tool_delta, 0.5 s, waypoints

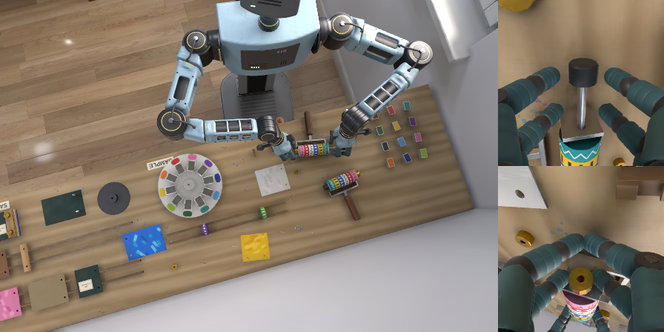R 170 1137 194, 49 84 -23, -9 31 95, 0, tips 19 -4 130, 19 9 130, -19 17 131, -19 -18 131. L 354 1127 215, 3 97 -22, 11 -22 -97, 36, tips 19 27 131, 19 -25 131, -19 -24 131, -19 25 131. Base. Camera 1164, 0 99 12, 100 0 0

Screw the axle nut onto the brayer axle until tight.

R500502501500500500501t500501500i500497499m500495498r500505499 L506505494533453496498t500499500i500500500m500499500r500501500 B500500500
